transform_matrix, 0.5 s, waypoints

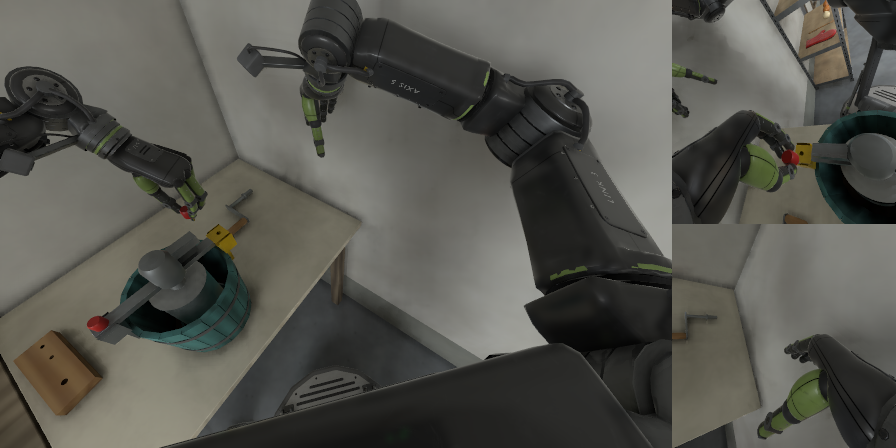R 555 -73 1149, 0 -1 -100, 100 0 0, 96, tips 15 -12 123, 21 106 124, 4 106 125, -13 107 122, -28 104 102. L 468 202 1079, -2 1 -100, 26 96 0, 13, tips 15 -32 124, 24 -61 126, 6 -59 125, -10 -43 56, -22 -41 51. Base. Camera 98 -16 1433, 60 -13 -79, -22 -98 0
right matrix: 0.000 1.000 0.002 0.555 1.000 0.000 -0.009 -0.073 -0.009 0.002 -1.000 1.149; gripper: 0.096; thumb: 0.015 -0.012 0.123; index: 0.021 0.106 0.124; middle: 0.004 0.106 0.125; ring: -0.013 0.107 0.122; little: -0.028 0.104 0.102
left matrix: -0.965 0.263 -0.017 0.468 0.263 0.965 0.005 0.202 0.017 0.001 -1.000 1.079; gripper: 0.013; thumb: 0.015 -0.032 0.124; index: 0.024 -0.061 0.126; middle: 0.006 -0.059 0.125; ring: -0.010 -0.043 0.056; little: -0.022 -0.041 0.051
base: 0.000 0.000 0.000

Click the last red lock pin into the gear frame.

right matrix: 0.000 1.000 -0.001 0.554 1.000 0.000 0.000 -0.073 0.000 -0.001 -1.000 1.150
left matrix: -0.948 0.319 -0.015 0.476 0.319 0.948 0.005 0.176 0.016 0.000 -1.000 1.033; gripper: 0.000; thumb: 0.018 -0.048 0.119; index: 0.022 -0.051 0.123; middle: 0.006 -0.053 0.123; ring: -0.010 -0.041 0.057; little: -0.021 -0.041 0.051
base: 0.000 0.000 -0.001
